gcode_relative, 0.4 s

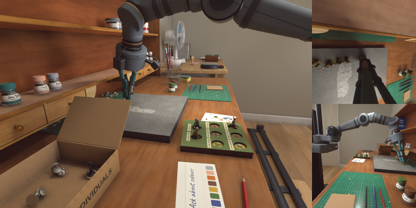R 796 -157 52, 28 -30 -91, 67 -62 41, 11. Base. Camera 489 464 245, 28 -90 -32, -96 -29 -2

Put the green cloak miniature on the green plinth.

G91 G1 X0.2 Y0.0 Z3.2 A0.0 B0.0 C0.0 S7.3
